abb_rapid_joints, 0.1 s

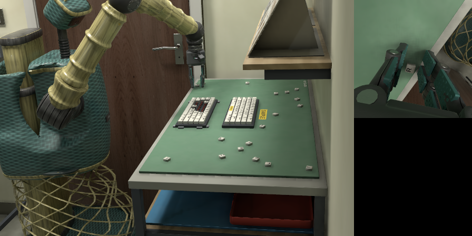R joints 144 5 55 104 -36 -62 149, 584 157 31, 0 0 -100, -99 -14 0, 30. Torso joints 359. Base. Camera 804 -1936 600, -14 93 -33, 99 13 -7
MoveAbsJ [144.4,5.1,55.1,104.1,-35.7,-62.4,148.6], vmax, fine, tool0;
g_MoveTo 30.0;
Set_torso [359.2];
Set_base [0.0,0.0,0.0];

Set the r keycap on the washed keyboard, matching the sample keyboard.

g_MoveTo 11.0;
